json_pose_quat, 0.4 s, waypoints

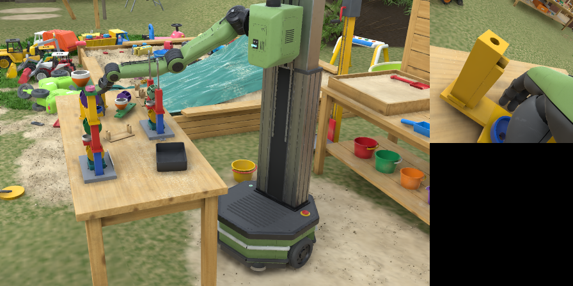R 607 -567 23, 1 2 -100, 48 -87 -1, 73, tips 15 2 125, 21 90 126, 4 90 125, -12 91 121. Base. Camera 1552 1247 776, -62 -66 -42, -73 68 1
{"arm": {"position": [0.607, -0.567, 0.023], "rotation": [0.007, -0.968, -0.250, -0.009], "gripper": 0.073, "thumb": [0.015, 0.002, 0.125], "index": [0.021, 0.090, 0.126], "middle": [0.004, 0.090, 0.125], "ring": [-0.012, 0.091, 0.121]}, "base": [0.000, 0.000, 0.000]}

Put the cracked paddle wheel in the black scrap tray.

{"arm": {"position": [0.607, -0.567, 0.125], "thumb": [0.015, 0.003, 0.125], "index": [0.021, 0.091, 0.126], "ring": [-0.012, 0.092, 0.121]}}
